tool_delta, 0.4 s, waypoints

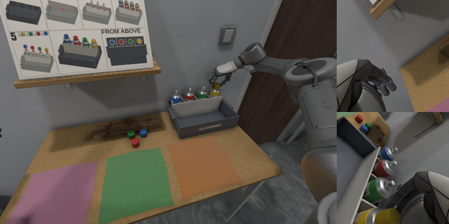R 290 369 736, -6 94 33, -100 -6 -1, 29, tips 15 28 134, 25 73 135, 6 73 135, -12 67 131. L -496 297 232, -12 99 -6, 40 -1 -92, 69, tips 12 -8 134, 25 -93 135, 6 -93 135, -11 -94 131. Base. Head -15 38. Camera 546, 0 62 79, 100 0 0

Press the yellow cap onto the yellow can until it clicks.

R501500506500501500486t504536486i497477492m500488496r500501500 L501499500500501501501t500500500i500500500m500500500r500501500 B500500500
